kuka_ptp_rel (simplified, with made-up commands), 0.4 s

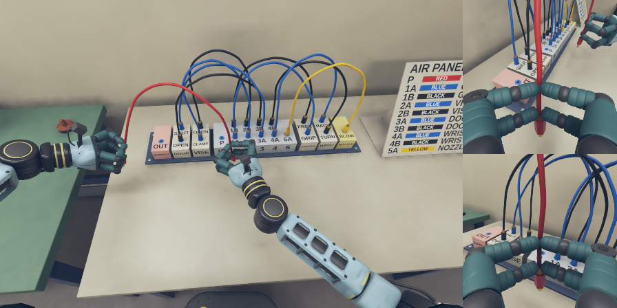R joints 3 20 -47 104 112 24 -14, 511 7 145, 91 42 -4, 42 -90 14, 0, tips 19 -7 109, 19 8 109, -19 9 109, -19 -9 109. L joints 4 64 -19 91 131 -49 6, 501 281 143, 45 -79 -42, -86 -50 2, 0, tips 19 8 109, 19 -8 108, -19 -9 109, -19 9 109. Torso joints 753. Base. Head 0 54. Camera 126 2 643, 58 0 -81, 0 -100 0

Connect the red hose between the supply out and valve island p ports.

R: PTP_REL {A1 2.49, A2 -11.14, A3 0.82, A4 -8.35, A5 -4.34, A6 8.78, A7 1.73}
R: GRIP(0.5)
L: PTP_REL {A1 -4.47, A2 -11.03, A3 5.91, A4 0.17, A5 3.37, A6 10.03, A7 -6.58}
